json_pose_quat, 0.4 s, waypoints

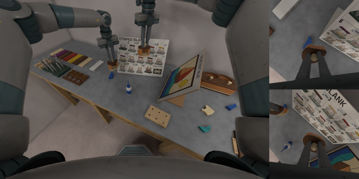R 731 -67 295, 0 1 -100, 42 -91 -1, 20. L 741 173 172, 1 0 -100, 51 -86 0, 20. Base. Head 0 52. Camera 133 0 579, 62 0 -79, 0 -100 0
{"right": {"position": [0.731, -0.067, 0.295], "rotation": [0.004, -0.977, -0.215, 0.000], "gripper": 0.020}, "left": {"position": [0.741, 0.173, 0.172], "rotation": [0.001, -0.964, -0.264, -0.003], "gripper": 0.020}, "base": [0.000, 0.000, 0.000], "head": [0.000, 0.902]}

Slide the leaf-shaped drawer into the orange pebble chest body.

{"right": {"position": [0.733, -0.071, 0.299], "rotation": [0.002, -0.977, -0.215, 0.000], "gripper": 0.000}, "left": {"position": [0.731, 0.155, 0.180], "rotation": [0.001, -0.979, -0.206, 0.002], "gripper": 0.000}, "head": [-0.008, 0.899]}
